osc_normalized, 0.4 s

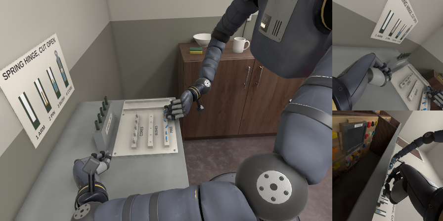R 418 -100 26, 98 10 -15, -9 100 4, 0, tips 18 37 106, 19 55 108, 7 45 63, -10 43 56, -22 42 51. L 592 139 68, -37 -86 -34, -92 40 0, 0, tips 14 -39 123, 22 -48 125, 4 -49 125, -12 -51 122, -28 -53 110. Base. Camera 436 547 499, -4 -81 -58, -100 7 -3

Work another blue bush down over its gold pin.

[0.000, 0.000, 0.000, 0.000, 0.000, 0.000, 0.92, 0.000, -0.011, 0.000, -0.006, 0.029, -0.001, 0.000, -0.010, 0.055, 0.008, -0.024, 0.032, 0.003, -0.019, 0.031, 0.000, 0.000, 0.000, 0.000, 0.000, 0.000, 1.00, 0.000, 0.000, 0.000, 0.000, 0.000, 0.000, 0.000, 0.000, 0.000, 0.000, 0.000, 0.000, 0.000, 0.000, 0.000, 0.000, 0.000, 0.000]
